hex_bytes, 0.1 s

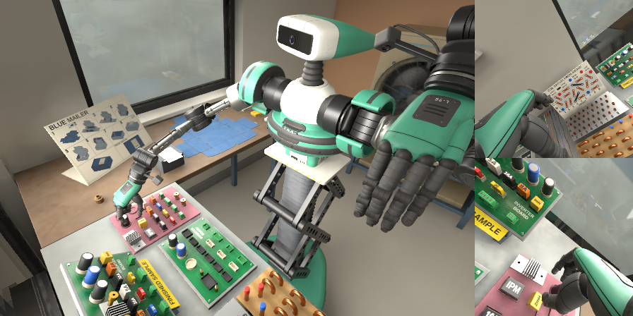R -368 709 653, 1 100 0, -72 1 -69, 23, tips 15 20 125, 15 73 126, 7 43 74, -10 40 66, -21 39 59. L 203 244 275, 0 100 0, 73 0 69, 96, tips 15 12 123, 21 -106 124, 4 -106 125, -13 -107 122, -28 -104 102. Base. Camera 783, 0 57 82, 100 0 0

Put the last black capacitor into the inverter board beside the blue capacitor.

759833838800800800C28800800800800800800800800800800800800800800800800800800800800800000800800800800800800800800800800800800800800800800800800
